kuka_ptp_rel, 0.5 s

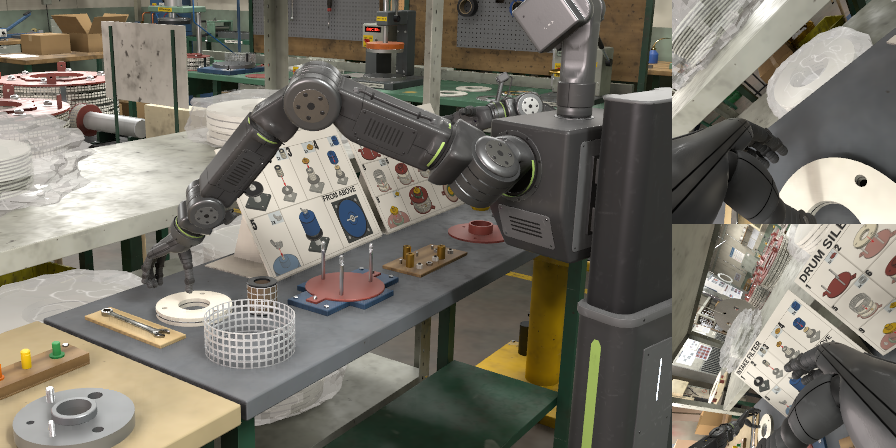R joints 39 55 -23 124 99 -44 95, 464 -97 309, -13 99 8, 90 15 -41, 81, tips 13 -10 103, 18 89 104, 3 90 105, -11 90 102, -24 88 86. L joints -47 136 -16 82 21 6 132, 525 560 47, 0 0 -100, -93 -36 0, 63, tips 13 -2 104, 17 -77 106, 3 -77 105, -10 -77 103, -24 -78 91. Torso joints 641. Base. Camera -868 1276 614, 75 -60 -28, -62 -78 1

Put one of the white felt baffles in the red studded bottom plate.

R: PTP_REL {A1 -0.06, A2 0.05, A3 0.06, A4 0.04, A5 0.05, A6 0.02, A7 -0.03}
L: PTP_REL {A1 -3.51, A2 -2.03, A3 3.27, A4 -1.29, A5 -0.18, A6 -1.61, A7 -1.36}
L: GRIP(62.5)
